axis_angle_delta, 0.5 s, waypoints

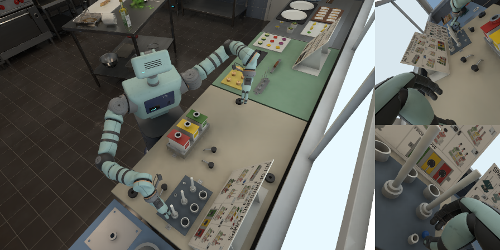R 677 -222 36, 0 0 -100, 98 22 0, 20, tips 13 24 104, 20 56 105, 6 56 105. L 412 380 251, 0 0 -100, -82 58 0, 46, tips 13 -10 104, 20 -68 106, 5 -68 105. Base. Camera 1020 -205 1019, -59 24 -77, 45 89 -7

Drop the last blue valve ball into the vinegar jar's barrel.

right position: 0.0 0.0 -1.6; rotation: -0.46 -0.84 -0.28 0.1; gripper: 2.0; thumb: 0.0 0.0 0.1; index: 0.0 -0.2 0.1; middle: 0.0 -0.1 0.0
left position: 0.0 0.0 0.0; gripper: 4.6; thumb: 0.0 0.0 0.0; index: 0.0 0.0 0.0; middle: 0.0 0.0 0.0
base: 0.0 0.0 0.0
